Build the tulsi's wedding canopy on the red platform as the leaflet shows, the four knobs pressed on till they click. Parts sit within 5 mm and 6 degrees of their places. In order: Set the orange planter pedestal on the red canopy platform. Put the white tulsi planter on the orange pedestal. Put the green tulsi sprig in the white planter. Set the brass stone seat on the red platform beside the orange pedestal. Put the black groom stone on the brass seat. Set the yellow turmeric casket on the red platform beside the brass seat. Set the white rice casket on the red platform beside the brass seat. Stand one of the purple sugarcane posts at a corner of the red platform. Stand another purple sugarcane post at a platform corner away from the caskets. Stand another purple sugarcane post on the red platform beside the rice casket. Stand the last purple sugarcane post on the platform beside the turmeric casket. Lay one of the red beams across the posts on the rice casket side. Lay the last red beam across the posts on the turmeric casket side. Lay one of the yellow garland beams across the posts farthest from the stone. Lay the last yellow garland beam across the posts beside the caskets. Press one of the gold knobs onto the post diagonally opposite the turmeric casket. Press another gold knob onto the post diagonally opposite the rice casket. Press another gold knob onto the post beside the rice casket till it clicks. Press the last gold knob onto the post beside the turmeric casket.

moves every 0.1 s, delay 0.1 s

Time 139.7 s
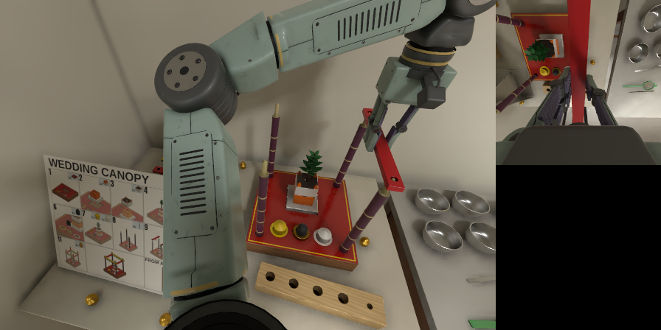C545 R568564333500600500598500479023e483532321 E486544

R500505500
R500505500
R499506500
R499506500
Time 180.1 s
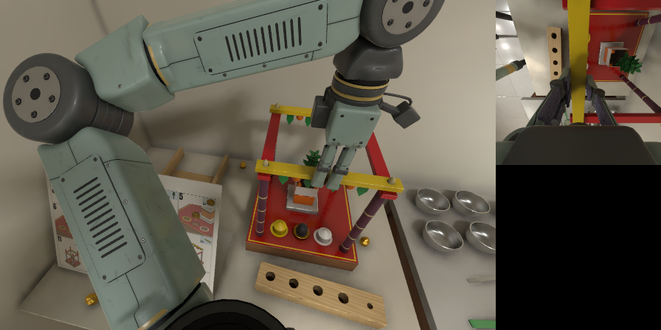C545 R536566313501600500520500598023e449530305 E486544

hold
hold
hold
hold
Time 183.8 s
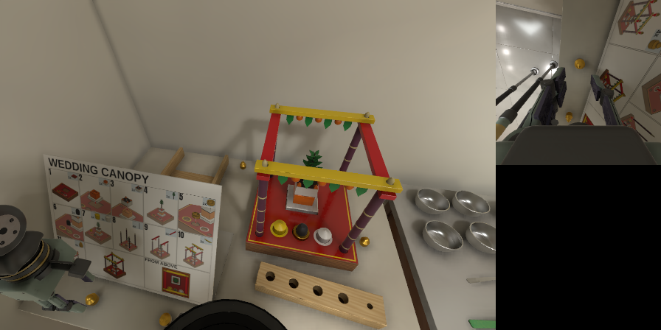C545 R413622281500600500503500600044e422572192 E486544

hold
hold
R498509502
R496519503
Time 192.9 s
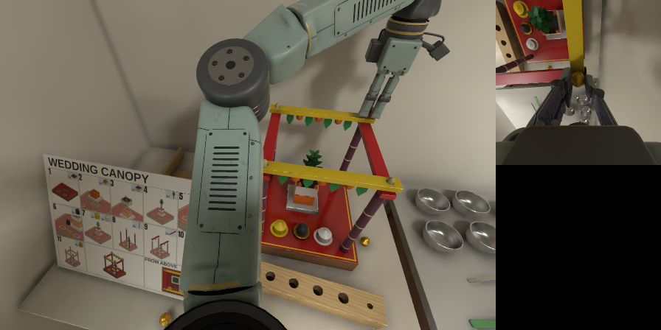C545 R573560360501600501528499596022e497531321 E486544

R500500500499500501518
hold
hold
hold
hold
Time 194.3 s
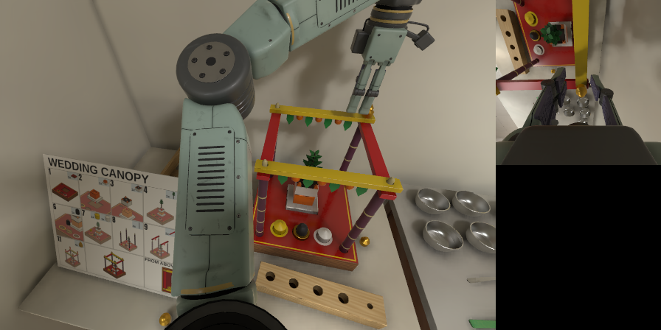C545 R562555361501600499522501598045e489529320 E486544

R446494502499487499500
R444495502499485499500
R445496502499485498500
R447498502500485498500
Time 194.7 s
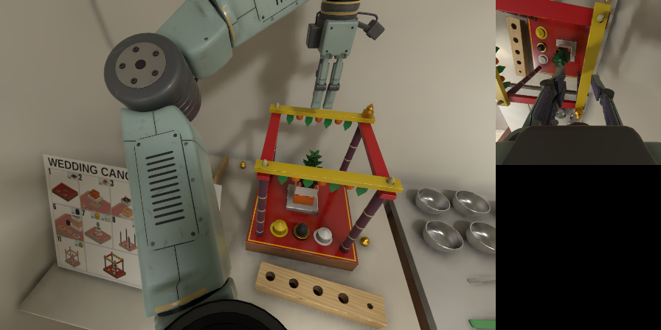C545 R539553361504600499503501600045e469528314 E486544

R448500502500484498500
R450504503500483498500
R449509504500483498500
R454519507500483498500
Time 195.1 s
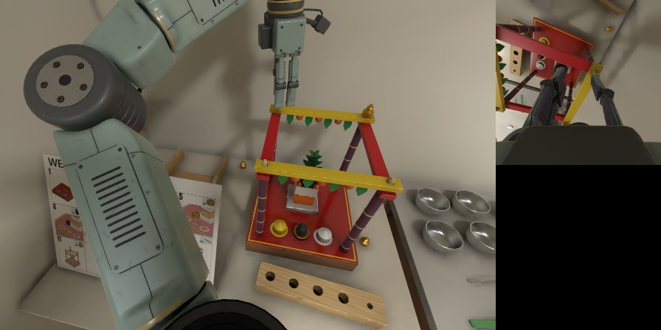C545 R518553362508600501480501598045e452529306 E486544

R461528509500483498500
R470537513501483498500
R479542517501483498500
R486546520501483498500
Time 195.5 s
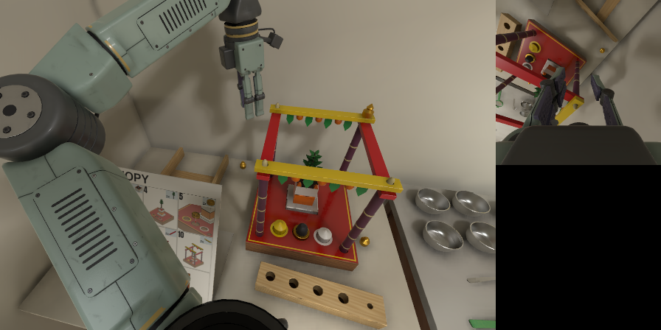C545 R501563366511599504457501590045e440535300 E486544

R491547521502483498500
R495547521502484498500
R497549522502484498500
R498550524502485499500
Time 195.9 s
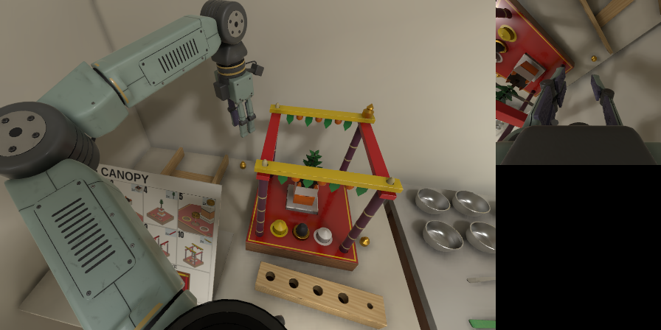C545 R496583374512599508436502577045e435543300 E486544

R499550524502486499500
R500549523502487499500
R500546521502489499500
R500542518502491499500
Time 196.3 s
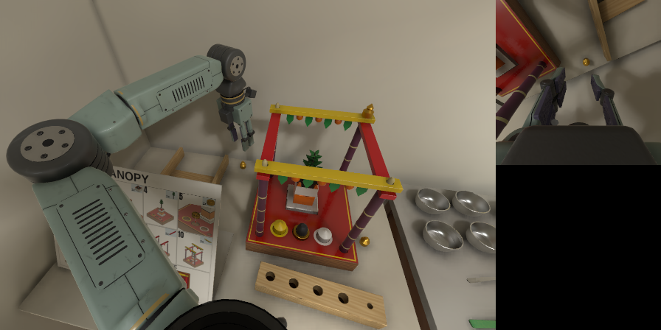C545 R496604384512599512422502562045e435552304 E486544

R500536514502493499500
R501525509501496500500
R501516505501498500500
R501509502
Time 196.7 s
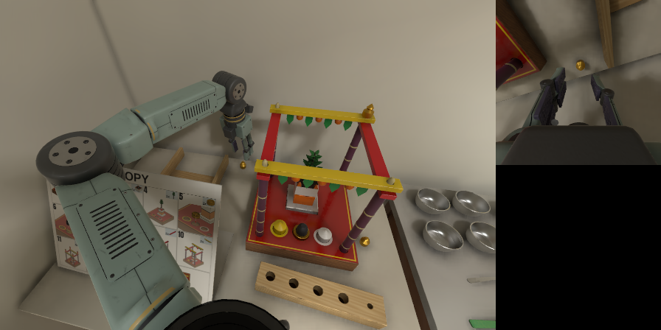C545 R496619390511598515416501554045e436559308 E486544

R500505501501499500500
hold
hold
hold
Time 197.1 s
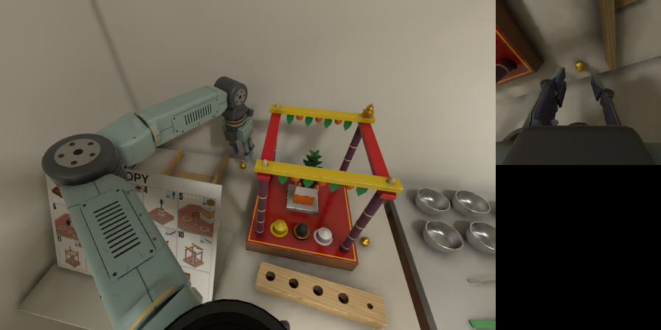C545 R496622391511598516415501553045e436560308 E486544

Re501495500
Re504479498
Re508467497
Re511463497
Re514463497
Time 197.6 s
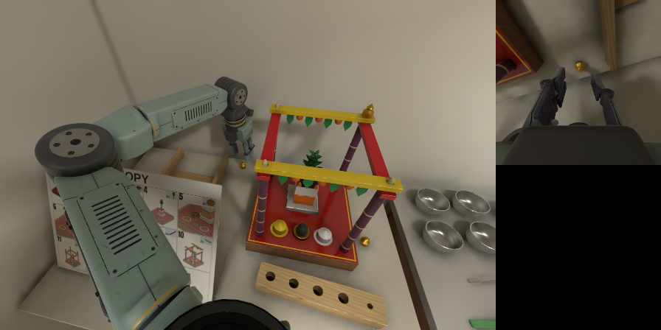C545 R496622391511598516415501553045e438553307 E486544

Re516465497
Re518468498
Re519469498
Re516477499
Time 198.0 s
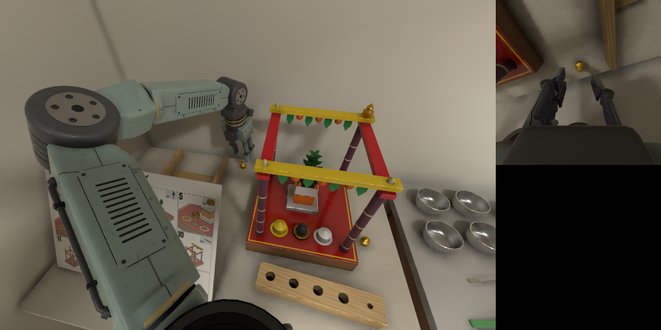C545 R496621391511598516415501553045e444538306 E486544

hold
hold
R499502500
R499509502e497509504
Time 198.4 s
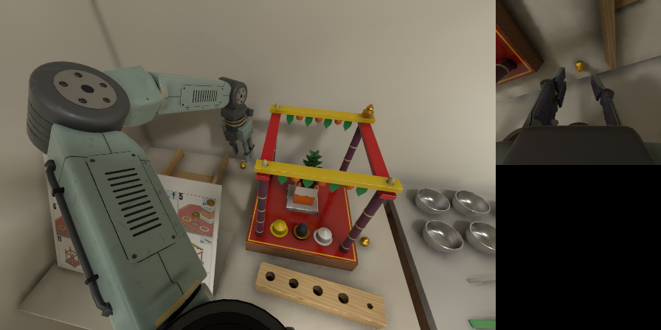C545 R496622391511598516415501553045e448533306 E486544

R500518505e494519507
R501522505e492525508
R500521504e491526507
R500519502e491524505
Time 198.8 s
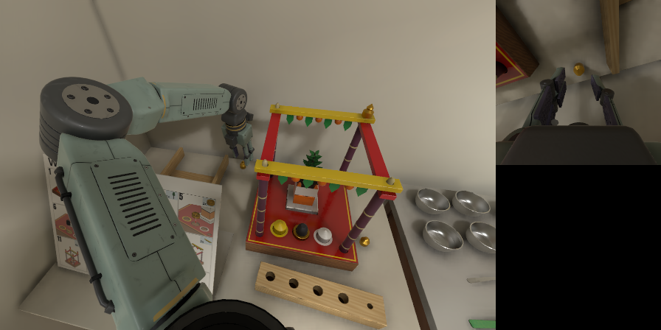C545 R496627392511598516415501553045e446539308 E486544

R500517502e492522504
R501515501e495516503
R501512501
R501507500
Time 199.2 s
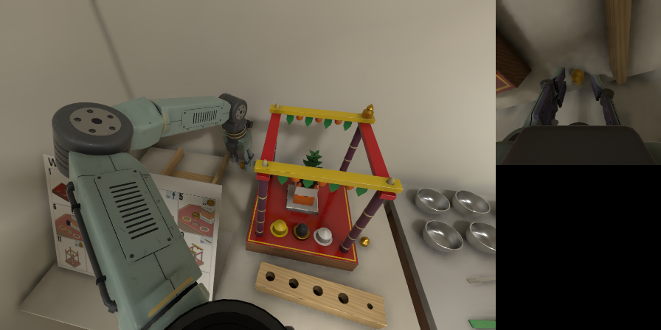C545 R496635393511598516415501553045e443548310 E486544

hold
hold
R500500500501500500460
R500500500501500500460
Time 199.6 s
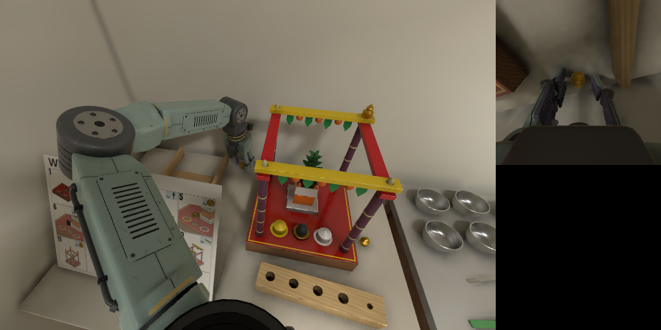C545 R496637393511598516415501553045e443549311 E486544

R500500500500500500460
R500500500500500500462
R500500500
hold
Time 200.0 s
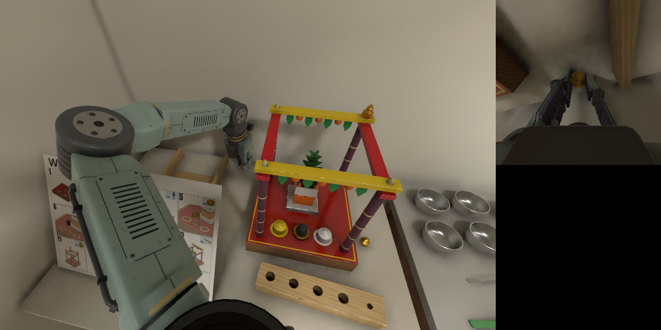C545 R496637393511598517415500553023e443549311 E486544

hold
hold
hold
hold
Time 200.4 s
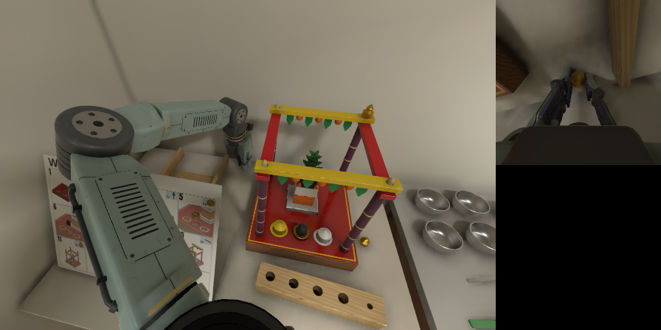C545 R496637393511598517415500553022e443549310 E486544

hold
hold
R500491498
R500481495
R499470490e492492490
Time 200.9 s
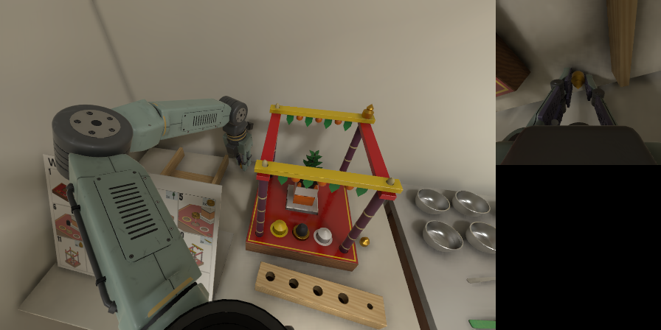C545 R496634393511598517415500553022e443548310 E486544

R499464485e485498486
R498454482e482499483
R499446479e483499483
R499441478499500501500e485499484
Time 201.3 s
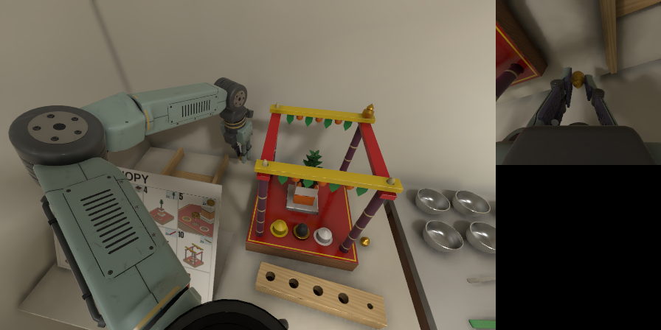C545 R496614385511598518415500553022e436545302 E486544

R499437478e489499488
R500435481e495494491
R501436485e500495497
R504435491e508488502
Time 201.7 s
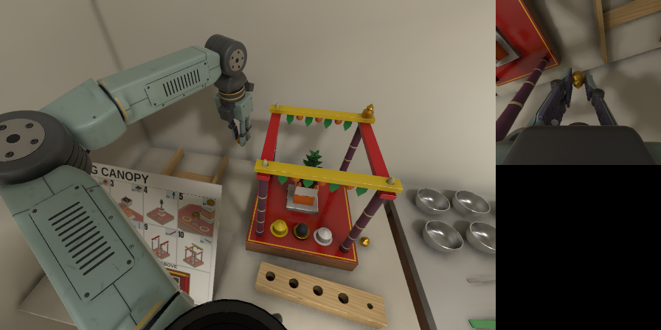C545 R495591378510598517415500553022e433544298 E486544

R507434495
R515435498
R522439500e529473510
R534446497e532483518
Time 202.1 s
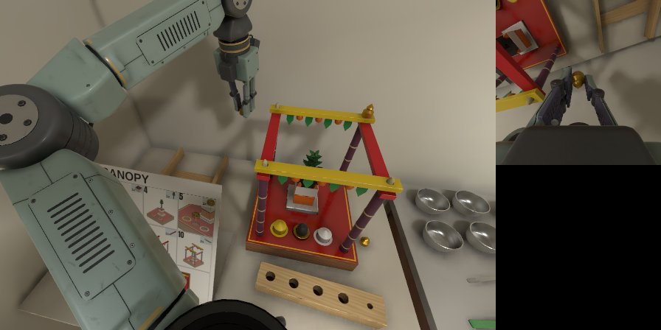C545 R500564376510598517415500553022e438536299 E486544

R541461492e529488516
R542479488e523490512
R537494487
R523507491
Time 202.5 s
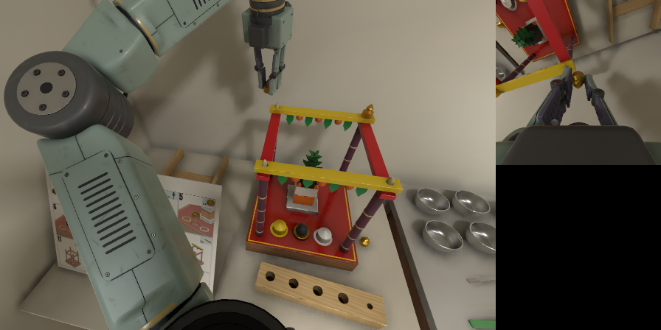C545 R515551372510598516415500553022e450530305 E486544

R511512496
R503510499
R501505500
hold
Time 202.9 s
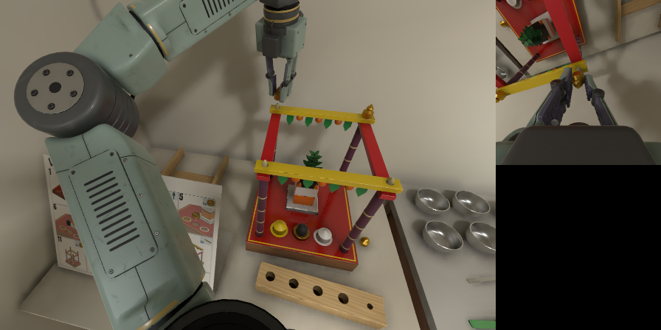C545 R520554370510598516415500553022e451530306 E486544

R500501500
hold
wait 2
R500501501
R501503501
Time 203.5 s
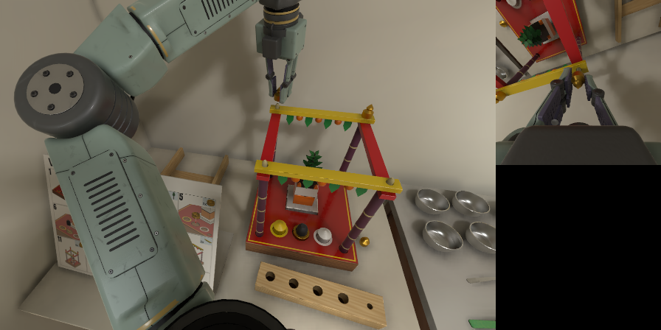C545 R520555370510598516415500553022e451531306 E486544

R501504501501499499500
R500504501
R500504500
R500505500
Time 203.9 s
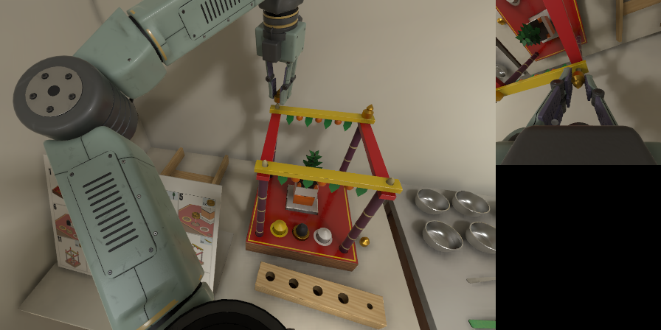C545 R520556371511598517415500552022e450531306 E486544

R500506500
R500506500
R500506500
R500506500
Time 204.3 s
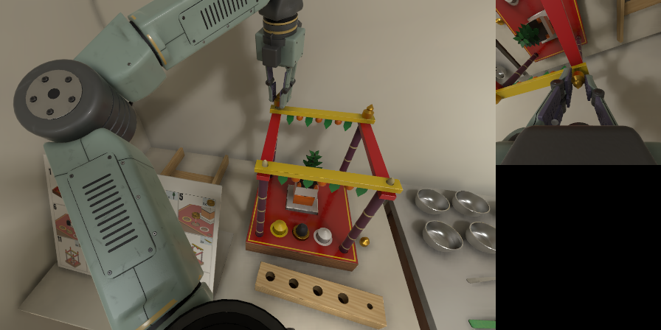C545 R520558371511598517415500552022e449532307 E486544

R500505500
R500505500
R500505500
R500508500
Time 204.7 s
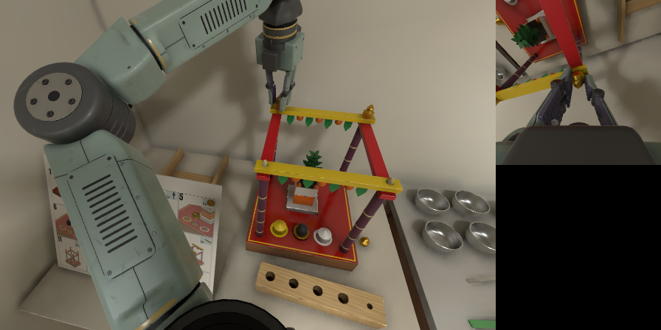C545 R520560371511598518415500552022e449533307 E486544

R500510501
R499512501
hold
R500501502
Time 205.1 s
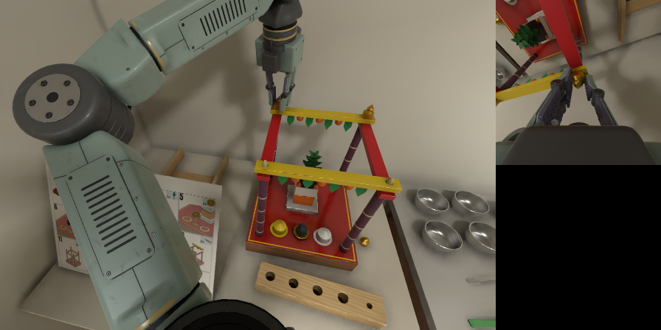C545 R520561371511598518415500552022e448533307 E486544

R500501502
hold
hold
hold
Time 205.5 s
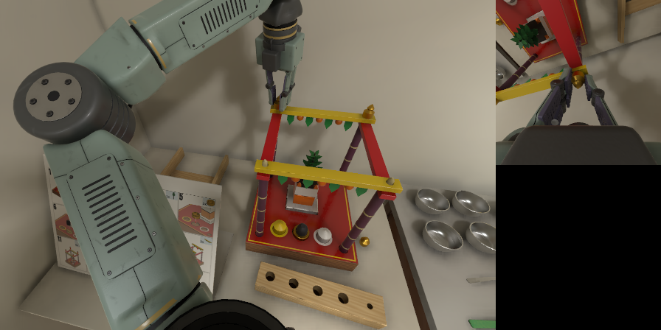C545 R520560371511598518415500552022e449533307 E486544

hold
hold
R500500500500500500518
hold
hold
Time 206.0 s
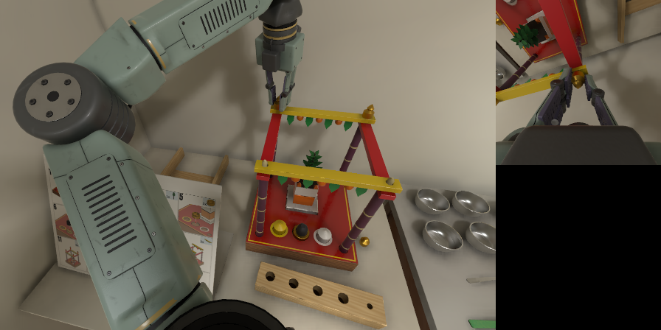C545 R520560371511598518415500552023e449533307 E486544

hold
hold
hold
R500499500
R500491500
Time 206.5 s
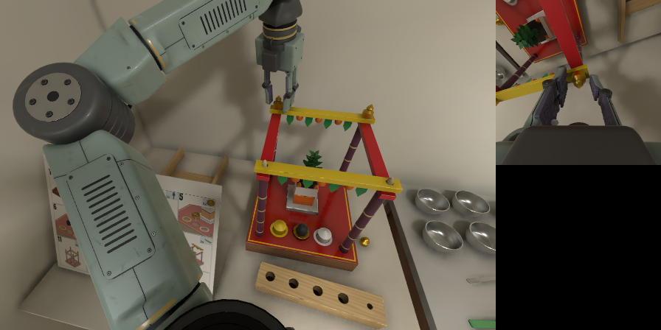C545 R520560371511598518415500552040e449533307 E486544

R498482500
R493473497499499501500
R485471493498498501504
R470475487497497502500
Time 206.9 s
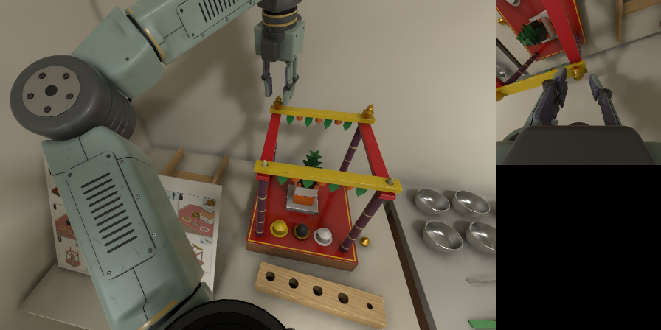C545 R519554370511598517414500552040e450530306 E486544

R457486481497496502500
R453497479497496502500
R459504480497496501500
R468506485
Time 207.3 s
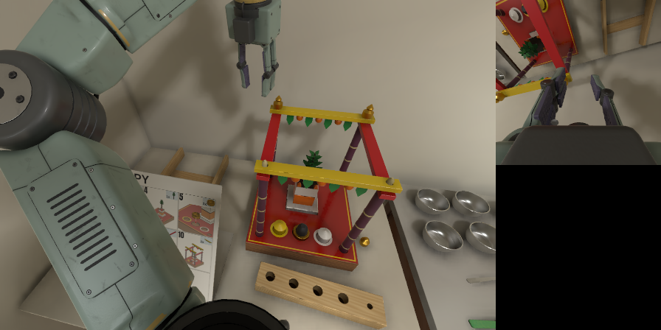C545 R504547364508599514412500547044e443528298 E486544

R476505489499499501500
R487503494499500501500
hold
R500501500
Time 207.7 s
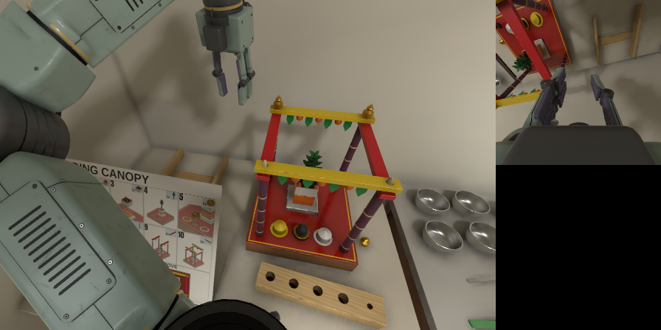C545 R493549359506599513411500545044e436530291 E486544

hold
hold
B495499497
B486498491
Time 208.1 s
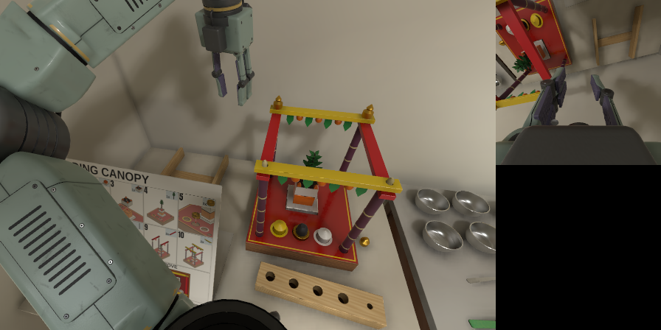C545 R493549358506599512411500545044e436530291 E486544

B475496483
B464494476
B455493471
B447492465
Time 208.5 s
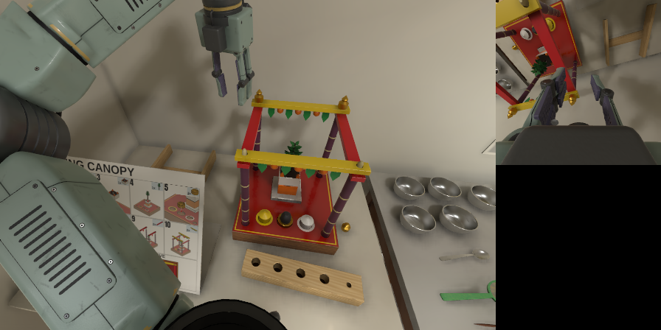C545 R493549358506599512411500545044e434530293 E486544

B442492461
B436491457
B433490455
B430490454
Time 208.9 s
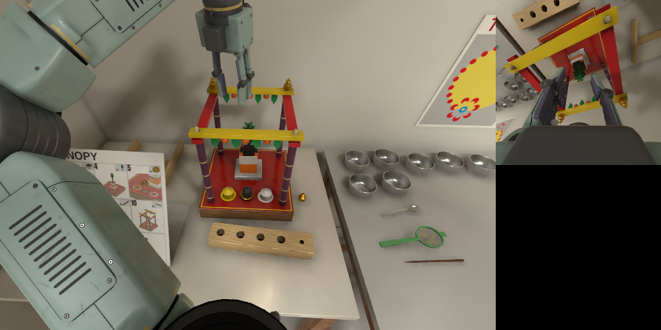C545 R493549358506599512411500545044e433530293 E486544

B429490453
B432491455
B435491456
B439492459
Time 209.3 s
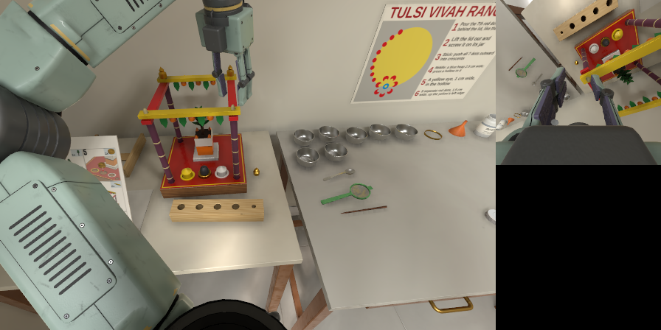C545 R493549358506599512411500545044e433530293 E486544

B446492464
B453493469
B462494474
B470495480
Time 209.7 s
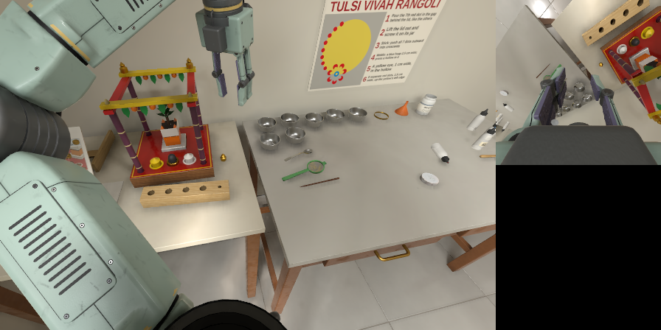C545 R493549358506599512411500545044e434530293 E486544

B481497487
B490498494
hold
hold
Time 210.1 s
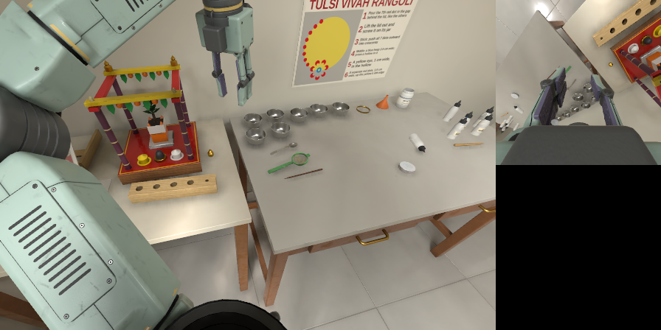C545 R493549359506599512411500545044e436530292 E486544

hold
hold
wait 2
E501500
E514496
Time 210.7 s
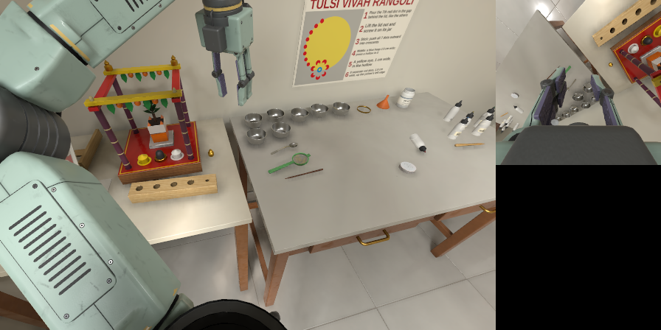C545 R493549358506599512411500545044e436530291 E486544

E542487
E574477
E599469
E604467
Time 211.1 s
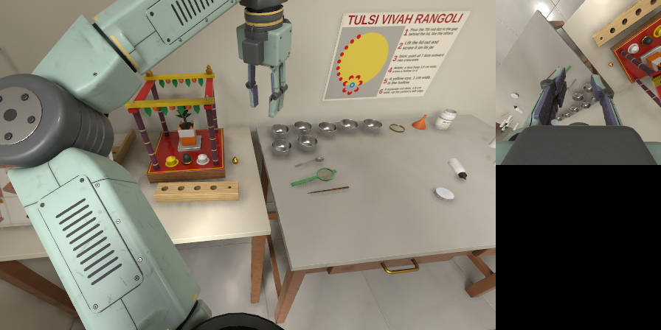C542 R517550357508599511421500561044e449531301 E496541

E588473
E556483
hold
hold
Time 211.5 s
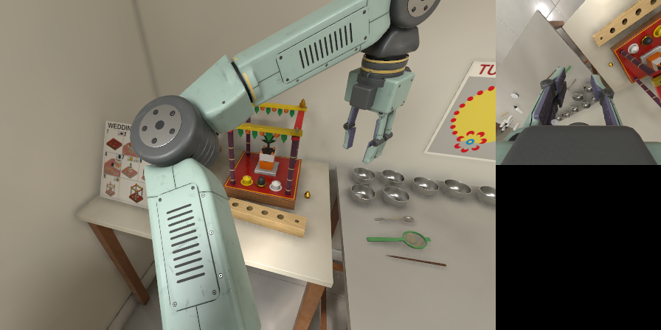C535 R562553342511599507446500584044e478534313 E516535

hold
hold
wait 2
R491505502
R480511504
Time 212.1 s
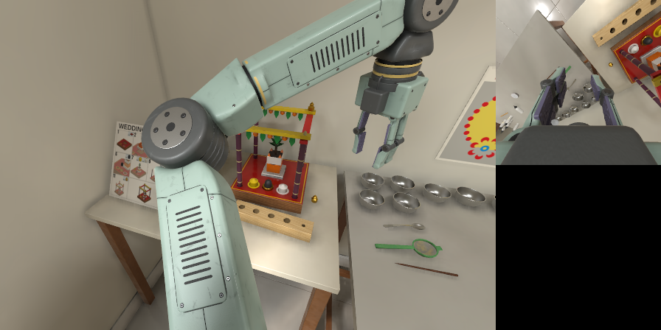C535 R564553341512599507448500585044e480534314 E517534

R469517506499499500500
R462521507499499501500
R454526509499499501500
R449528511499498501500
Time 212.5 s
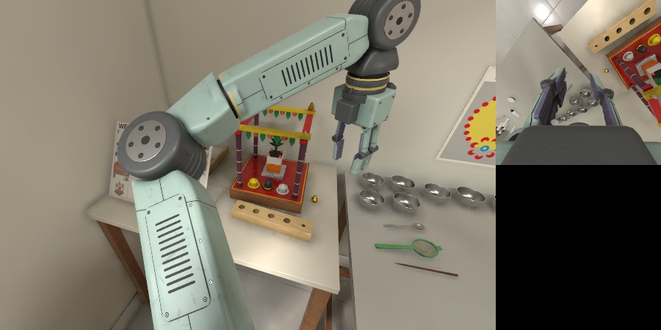C535 R552560343511599507447500585044e469539312 E517534

R444531512499498502500e457521482
R444531512499498502500e458512474
R443531513499498502500e461513473
R442531514499497502500e465511472
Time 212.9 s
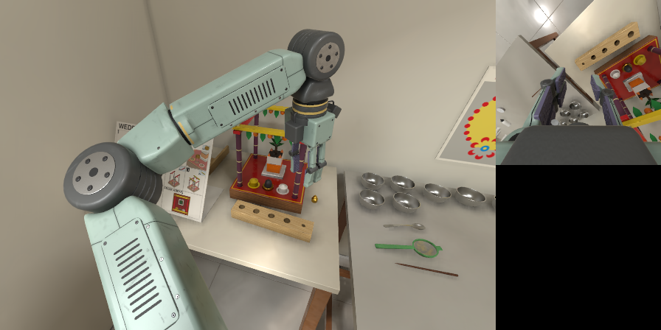C535 R531572348509599506445500583044e452547305 E517534

R443531515498497502500e470507472
R444531515498497502500e475508475
R445531515499498502500e478516480
R443532515499498502500e480513479
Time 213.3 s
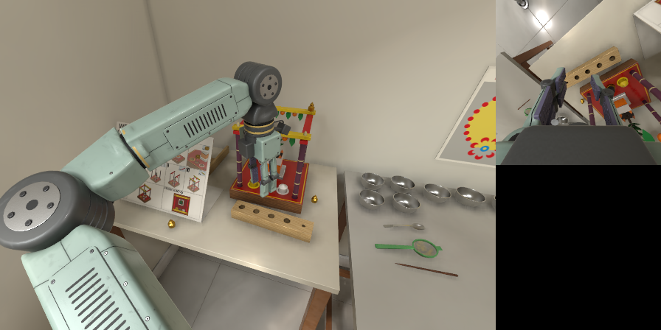C535 R507585354507600504442501581044e439552294 E517534

R444531515499497502500e484504478
R444531514499497503500e486506481
R444532514499497503500
R444533514499497502500
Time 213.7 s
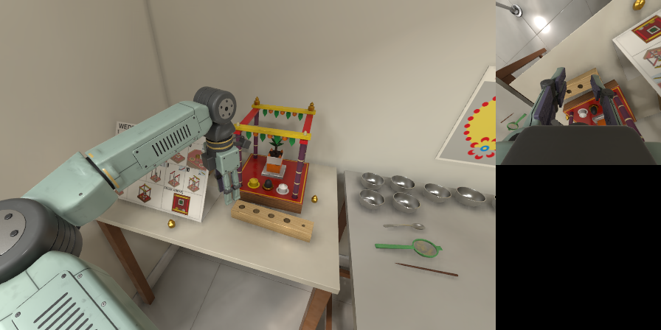C535 R483598360504600502439501579044e431556285 E517534

R444533514499497502500
R446532513
R448531513500498502500
R450530512
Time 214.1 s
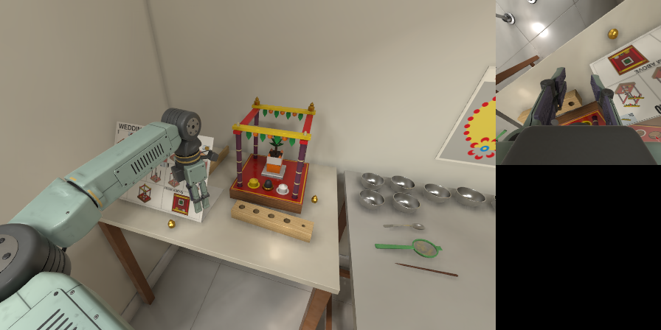C535 R460612365502600501436501577044e427564281 E517534

R457527511500499501500
R466521509500499501500
R476515506
R485510504
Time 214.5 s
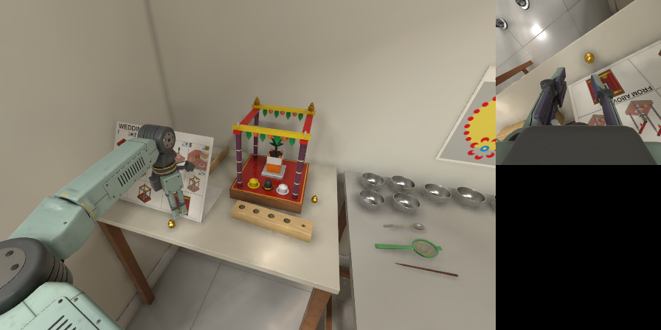C535 R442624370501600500435501576044e426570281 E517534

R493505502500500501500
R497503501
hold
hold
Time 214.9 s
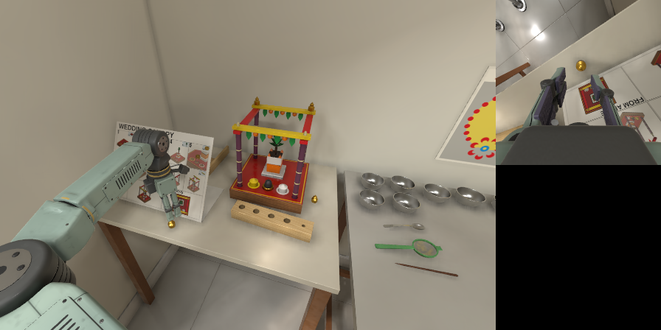C535 R437627371500600500434500575044e426571281 E517534

hold
R498509502
R496518503
R495523502
